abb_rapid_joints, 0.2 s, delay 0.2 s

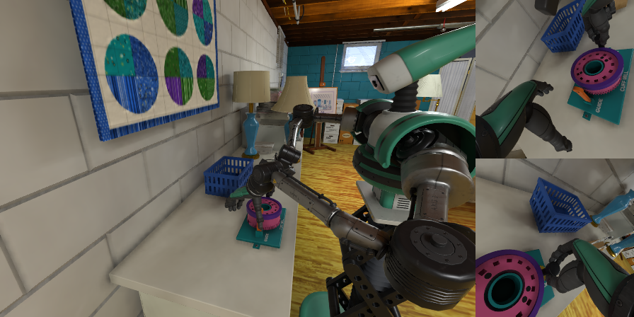R joints 95 16 -107 106 64 -101 138, 421 -26 105, 0 1 -100, 68 -73 -1, 24, tips 16 27 124, 24 65 125, 7 67 125, -10 42 56, -22 42 51. L joints 40 69 -41 119 73 -60 2, 449 217 134, 0 1 -100, -77 63 1, 96, tips 15 17 120, 21 -111 122, 4 -112 123, -12 -112 118, -28 -109 99. Torso joints 359. Base. Camera 303 800 548, 28 -90 -34, -96 -29 -1
T_ROB_R: MoveAbsJ [95.1,16.5,-106.5,106.2,64.1,-101.4,137.7], vmax, fine, tool0;
T_ROB_R: g_MoveTo 23.6;
T_ROB_R: Set_thumb [16.0,27.3,124.1];
T_ROB_R: Set_index [24.0,65.4,125.4];
T_ROB_R: Set_middle [6.6,66.6,125.4];
T_ROB_R: Set_ring [-9.8,41.9,55.8];
T_ROB_R: Set_little [-21.9,41.7,50.6];
T_ROB_L: MoveAbsJ [39.7,68.7,-41.1,118.7,72.9,-60.3,2.2], vmax, fine, tool0;
T_ROB_L: g_MoveTo 96.0;
T_ROB_L: Set_thumb [14.6,17.1,120.5];
T_ROB_L: Set_index [20.8,-110.9,121.9];
T_ROB_L: Set_middle [3.6,-111.5,123.0];
T_ROB_L: Set_ring [-12.5,-112.0,118.5];
T_ROB_L: Set_little [-28.4,-109.0,98.7];
Set_torso [358.6];
Set_base [0.0,0.0,0.0];

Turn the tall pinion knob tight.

T_ROB_R: MoveAbsJ [94.5,8.3,-106.2,91.0,80.7,-109.2,160.3], vmax, fine, tool0;
T_ROB_R: g_MoveTo 9.0;
T_ROB_R: Set_thumb [16.2,42.4,119.3];
T_ROB_R: Set_index [22.5,56.1,122.6];
T_ROB_R: Set_middle [6.1,57.7,121.6];
T_ROB_R: Set_ring [-9.9,41.7,56.3];
T_ROB_R: Set_little [-21.6,41.7,50.5];
T_ROB_L: MoveAbsJ [39.6,68.9,-41.1,118.9,72.9,-60.2,2.3], vmax, fine, tool0;
T_ROB_L: Set_thumb [14.7,17.4,120.4];
T_ROB_L: Set_middle [4.1,-111.4,122.8];
T_ROB_L: Set_ring [-12.5,-111.8,118.5];
T_ROB_L: Set_little [-28.3,-108.9,98.8];
Set_base [0.0,0.1,0.0];
